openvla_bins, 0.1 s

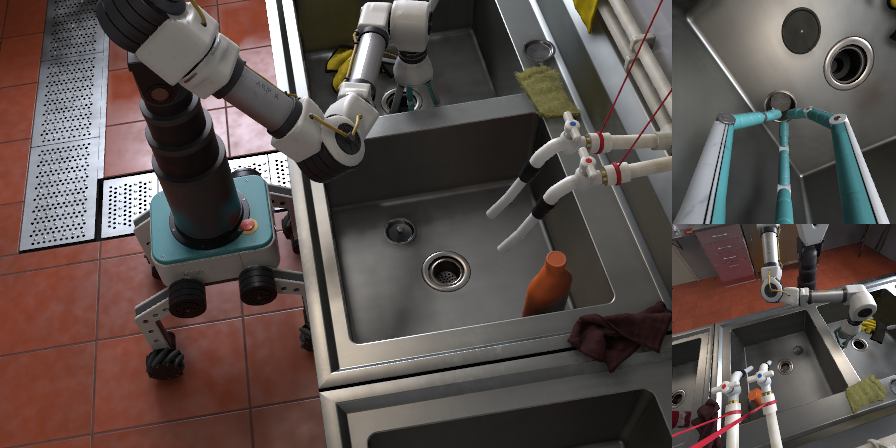R 176 -231 1826, 9 57 81, 78 -55 30, 10, tips 0 -11 199, 10 5 199, -10 6 199. Base. Camera 1441, -8 -59 -81

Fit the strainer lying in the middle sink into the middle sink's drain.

128 129 128 128 128 128 15 128 128 128 128 128 128 128 128 128 128 128 128
